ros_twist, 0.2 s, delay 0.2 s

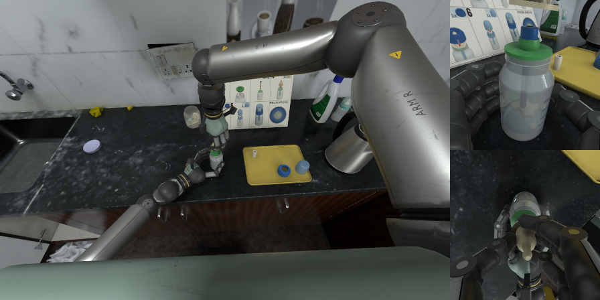R 534 18 163, -1 0 -100, -75 -66 1, 19, tips 0 -18 145, 23 2 145, 0 19 147, -23 4 145. L 529 24 58, 65 -75 -9, -76 -65 0, 54, tips 0 37 145, 23 -34 147, 0 -35 147, -23 -35 147. Base. Head -2 54. Camera 128 -1 672, 59 -2 -81, -4 -100 0

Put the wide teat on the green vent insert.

right_twist: {linear: {x: 0.005, y: 0.005, z: -0.047}, angular: {x: 0.00, y: 0.00, z: 0.00}}
right_gripper: {position: 0.004}
right_thumb: {thumb_x: 0.000, thumb_y: 0.000, thumb_z: 0.000}
right_index: {index_x: 0.000, index_y: 0.000, index_z: 0.000}
right_middle: {middle_x: 0.000, middle_y: 0.000, middle_z: 0.000}
right_ring: {ring_x: 0.000, ring_y: 0.000, ring_z: 0.000}
left_twist: {linear: {x: 0.000, y: 0.000, z: 0.000}, angular: {x: 0.00, y: 0.00, z: 0.00}}
left_gripper: {position: 0.039}
left_thumb: {thumb_x: 0.000, thumb_y: 0.000, thumb_z: 0.000}
left_index: {index_x: 0.000, index_y: 0.000, index_z: 0.000}
left_middle: {middle_x: 0.000, middle_y: 0.000, middle_z: 0.000}
left_ring: {ring_x: 0.000, ring_y: 0.000, ring_z: 0.000}
cmd_vel: {linear: {x: 0.000, y: 0.000}, angular: {z: 0.00}}
head: {pan: 0.00, tilt: 0.00}
